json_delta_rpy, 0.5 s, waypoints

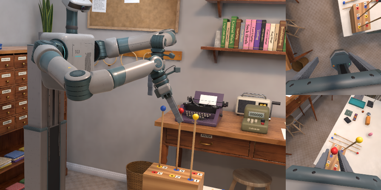R 734 -148 348, 47 17 -87, 34 -94 1, 39. L 509 119 404, 0 0 -100, 0 -100 0, 128. Camera 1140 -1490 705, -39 90 -19, 91 41 5

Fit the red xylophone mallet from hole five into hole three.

{"right": {"position": {"x": 5.5, "y": 2.8, "z": -26.8}, "rotation": {"roll": 0.2, "pitch": -0.3, "yaw": 0.0}}, "left": {"position": {"x": -0.2, "y": 0.1, "z": 0.1}, "rotation": {"roll": 0.0, "pitch": -0.1, "yaw": 0.0}}}
